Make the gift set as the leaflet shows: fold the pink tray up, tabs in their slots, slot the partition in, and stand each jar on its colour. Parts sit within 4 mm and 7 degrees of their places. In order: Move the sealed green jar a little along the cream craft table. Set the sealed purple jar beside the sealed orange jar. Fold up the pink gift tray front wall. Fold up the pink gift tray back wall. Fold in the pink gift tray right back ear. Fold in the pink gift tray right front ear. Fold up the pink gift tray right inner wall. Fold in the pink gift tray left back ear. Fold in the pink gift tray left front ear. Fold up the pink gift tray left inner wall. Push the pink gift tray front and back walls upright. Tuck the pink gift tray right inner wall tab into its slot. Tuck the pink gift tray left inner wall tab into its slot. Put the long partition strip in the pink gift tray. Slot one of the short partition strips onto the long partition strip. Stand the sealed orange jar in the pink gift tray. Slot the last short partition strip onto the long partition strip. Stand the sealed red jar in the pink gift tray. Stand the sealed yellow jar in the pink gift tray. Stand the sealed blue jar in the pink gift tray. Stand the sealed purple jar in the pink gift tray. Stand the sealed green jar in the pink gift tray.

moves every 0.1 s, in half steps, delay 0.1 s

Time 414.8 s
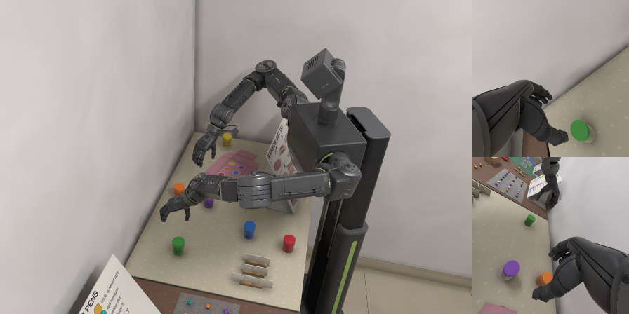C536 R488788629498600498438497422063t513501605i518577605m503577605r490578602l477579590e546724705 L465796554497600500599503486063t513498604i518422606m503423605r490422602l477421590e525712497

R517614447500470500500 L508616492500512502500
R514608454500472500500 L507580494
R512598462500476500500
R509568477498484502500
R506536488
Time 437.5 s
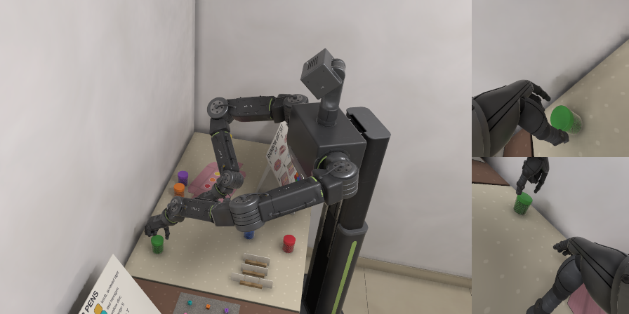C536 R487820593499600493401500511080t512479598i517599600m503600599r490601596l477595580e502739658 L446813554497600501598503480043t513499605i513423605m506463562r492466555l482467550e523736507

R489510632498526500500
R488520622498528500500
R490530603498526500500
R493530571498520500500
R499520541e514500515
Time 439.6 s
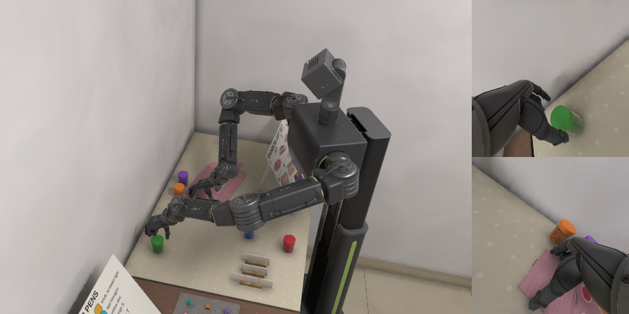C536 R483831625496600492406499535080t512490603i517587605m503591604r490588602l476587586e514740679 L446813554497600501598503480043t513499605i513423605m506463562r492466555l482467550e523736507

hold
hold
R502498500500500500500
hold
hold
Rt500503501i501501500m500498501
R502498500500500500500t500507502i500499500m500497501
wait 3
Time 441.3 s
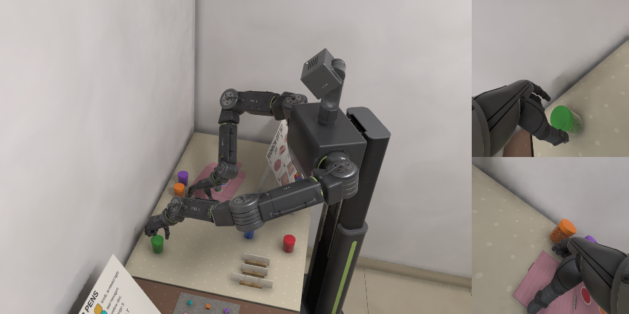C536 R483831625496600492406499535080t512483600i518595601m503596602r490596598l477592583e514741679 L446813554497600501598503480043t513499605i513423605m506463562r492466555l482467550e523736507

R502502498t500498499l500503497
R502504498t500501500l499503497
R502504498t500503501
R502502500l499502498
hold
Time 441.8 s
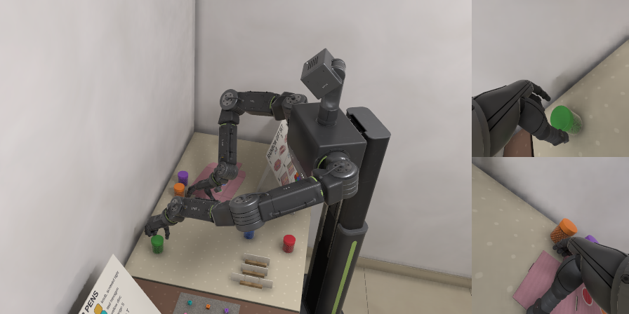C536 R483832625496600493406499535080t512481598i517597600m503598600r490598598l477593582e514741678 L446813554497600501598503480043t513499605i513423605m506463562r492466555l482467550e523736507

Rt500503501i500499501m500498501r500498502l500494504
Rt500508505i500493505m500492505r500492504l500492505
Rt500512506i500489506m500488505r500488504
Ri500491504m500487504r500494503
Rt500509503m500492502r500497501
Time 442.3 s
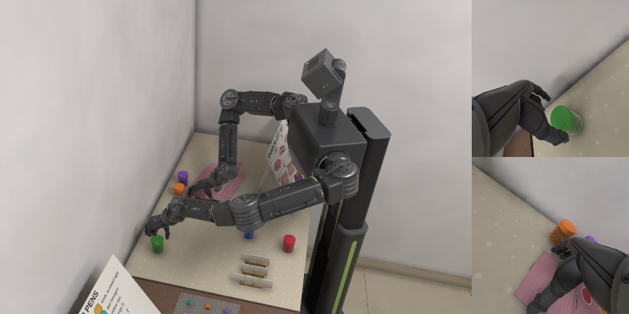C536 R483831625495600493406498535080t512485602i517589604m503595603r490589602l477583588e514741678 L446813554497600501598503480043t513499605i513423605m506463562r492466555l482467550e523736507

Rt500508503i500497501m500494502r500497500
Rt500507502
hold
Rm500494501
hold
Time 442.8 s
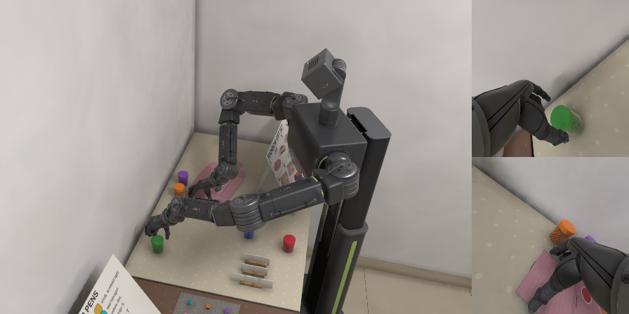C536 R483831625495600493406498535080t512488602i517585606m503593604r490585602l477582589e514741678 L446813554497600501598503480043t513499605i513423605m506463562r492466555l482467550e523736507

hold
R504504499498498498500t500497498i500510495m500501499r500510498l499509494
R506504499t500494496i501513493m500503498r500511497
R506502499499498496500t500493495m500503498l500508495
R506500499499498496500t500493495i500504498m500503499
R506496499499498496500t500498500i500499501
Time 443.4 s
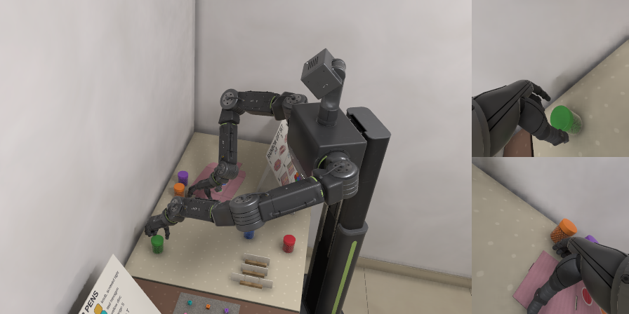C536 R483831625496600492406499534080t513482598i518597599m503595601r490595599l477590584e514741679 L446813554497600501598503480043t513499605i513423605m506463562r492466555l482467550e523736507

R505496497499496496500t500502502l499503498
R505498497t500503502m500501500
R507500496t500502500m500499500
R517502492498494500500m500499501
R528500488498488500500m500498501
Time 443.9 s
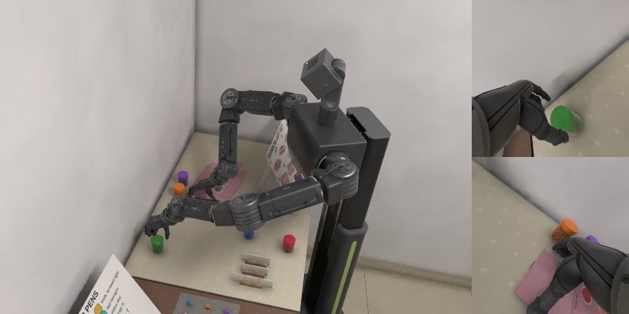C536 R484831624499600492405501532080t513483600i518595601m503597601r490596599l476593582e514740679 L446813554497600501598503480043t513499605i513423605m506463562r492466555l482467550e523736507

R536500486500484500500
R540500487500480500500m500496501
R540500487500478500500
R541500489500478498500e515508513
R539500489500480498500m501497501e518510514
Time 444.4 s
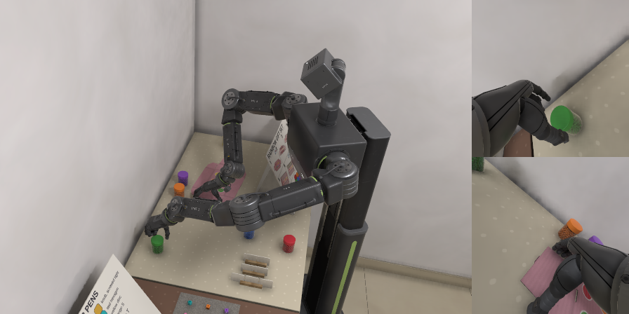C536 R491831622499600491402501520080t513483600i518595601m503596601r490596599l476593582e516741681 L446813554497600501598503480043t513499605i513423605m506463562r492466555l482467550e523736507

R533500491500482498500e515508511
R525500494500486500500e508504506
R518500496
R512500497500496500500m500497501
R505500497
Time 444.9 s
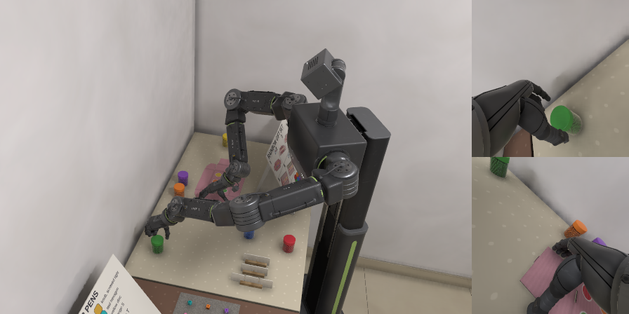C536 R497831621500600492400501509080t513483600i518595601m504596602r490596599l476593582e518742683 L446813554497600501598503480043t513499605i513423605m506463562r492466555l482467550e523736507

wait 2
R504502499498504502500
R504502499499508506500m500498501
hold
Rm499498501
R498500500
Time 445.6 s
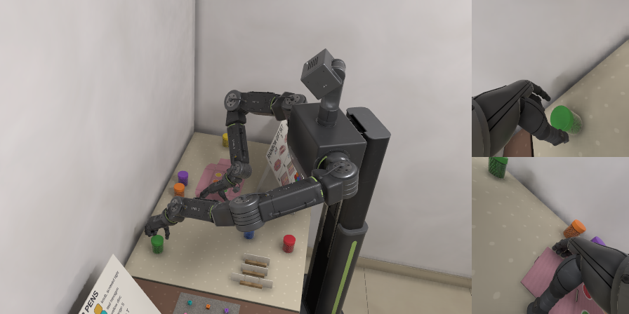C536 R497831621497600491401498512080t513483600i518595601m504595602r490596599l476593582e518744682 L446813554497600501598503480043t513499605i513423605m506463562r492466555l482467550e523736507

R496502501t500502501i500498501m499496502r500497502l500497502
R494502501t500504502m499498501
R494502501t500516505i499492503m499496501r500495503l500495503
Rt501530504i499485504m499492501r500496502
Rt502546500i499477504m500487502r500496501
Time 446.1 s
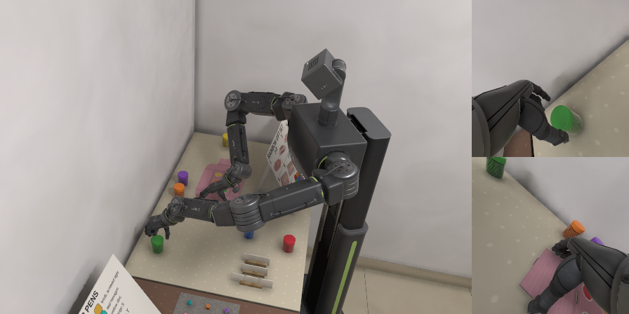C536 R496831621496600491401497512080t512488602i518592602m504592603r490593601l476590584e518744682 L446813554497600501598503480043t513499605i513423605m506463562r492466555l482467550e523736507

Rt502543499l500499501
Rt502540498i500481503m500486502r500495500l500497502
Rt501533500i500487503m500486502r500493500l501495503
Rt501523499i500492501m500485500r500493500l501494503
Rt500509498m500492500r500490500l500491504
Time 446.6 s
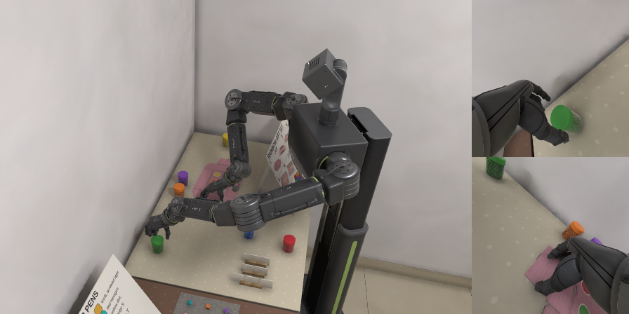C536 R496830621497600491401498512050t514514606i517571608m504582605r490585602l476585587e518743683 L447813554497600501598504480043t513499605i513423605m506463562r492466555l482467550e523736507

Rt500502499i500501499m500496500
Rt500497500i500504499m500502501l500496502
Rt499494500i500506499
R500500502t499492500i500508499m500505501r500502500l500502499
R500478502t499483498i500513497m500513499r500511499l500509496
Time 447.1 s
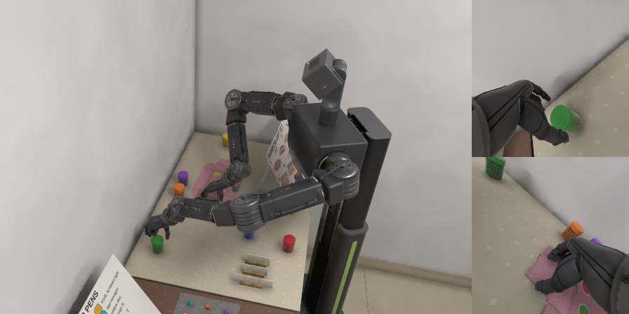C536 R496830621497600491401498512049t513512606i517573607m504574605r490575602l477577591e518743683 L446813554497600501598503480043t513499605i513423605m506463562r492466555l482467550e523736507

R505458521502504500500t499473494i501519494m500517498r500517497l500516491
R512444555504506499500t500475493i501518494m500519496r500519495
R522450589504510499500m500513496r500513496
R527466613504510499500i500505498
R528480625504508499500l500503497
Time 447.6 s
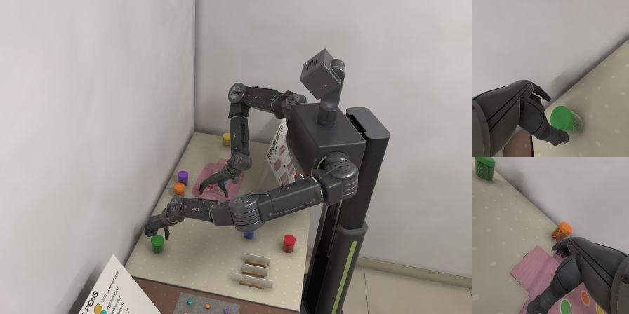C536 R497823628497600493401498515080t513483600i518596600m504596602r490596598l477591584e524737691 L446813554497600501598503480043t513499605i513423605m506463562r492466555l482467550e523736507

R527488627504508499500
R527492627504508499500l499503497
R529496627504508499500
R529500629506506499500
R529502629506506499500
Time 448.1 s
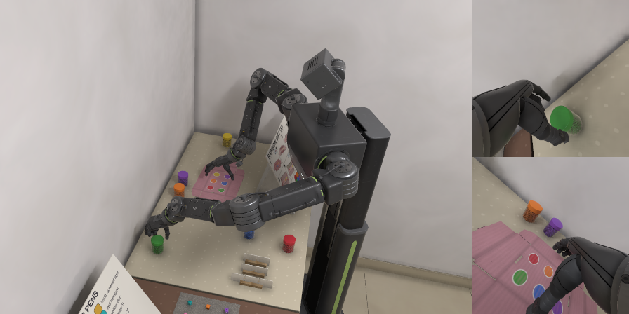C536 R503820658498600496402499522080t513481599i518597600m504598600r490598597l477592583e552725706 L446813554497600501598503480043t513499605i513423605m506463562r492466555l482467550e523736507

R529506629504508499500
R529512627504508499500
R526522617504510499500l500503497
R523534601506508499500
R519536574
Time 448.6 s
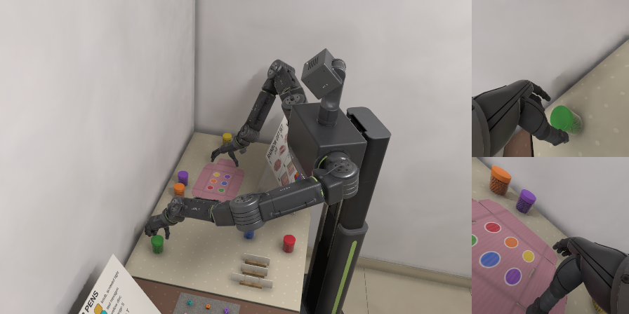C536 R507822682498600498403499526080t513481599i518597600m504598600r490598597l477592583e564719709 L446813554497600501598503480043t513499605i513423605m506463562r492466555l482467550e523736507

R512526544504504499500
R506512519l499503498
hold
hold
hold
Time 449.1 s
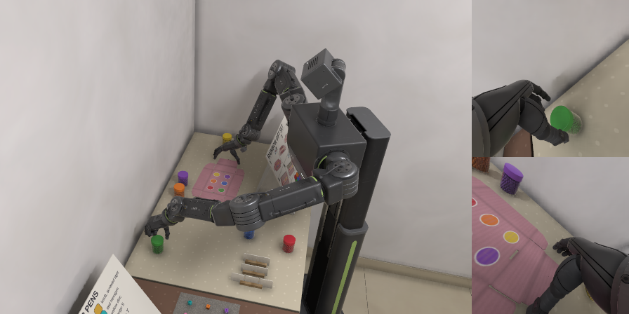C536 R509827692499600500404499529080t513481599i518597600m504598600r490598597l477595581e563719709 L446813554497600501598503480043t513499605i513423605m506463562r492466555l482467550e523736507

R504512501e480504500
R506524501e467510497
R506528501e464512496
R506522499e472512496
R504512499
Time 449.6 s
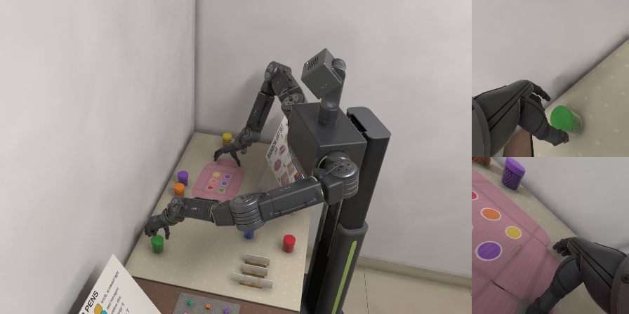C536 R510831693499600500404499529080t513481599i518597600m504598600r490598597l476596580e559721708 L446813554497600501598503480043t513499605i513423605m506463562r492466555l482467550e523736507

hold
R500500492
R498500482
R495500468
R495500460500496500500m500499501
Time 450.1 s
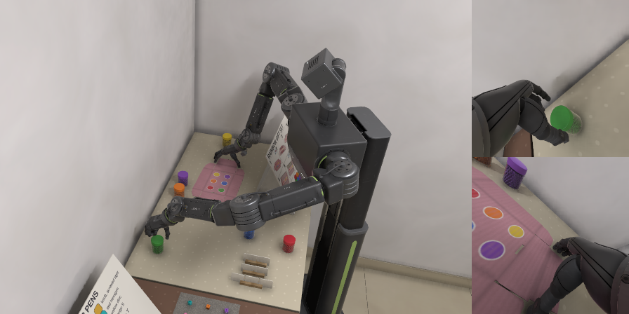C536 R510832691499600501404499529080t512481599i518597600m503599600r490598597l476596580e557722708 L446813554497600501598503480043t513499605i513423605m506463562r492466555l482467550e523736507

R493500452
R494500448500494500500
R493500440500494500500
R491500432500492500500t501501500
R488500427500490500500m501498501
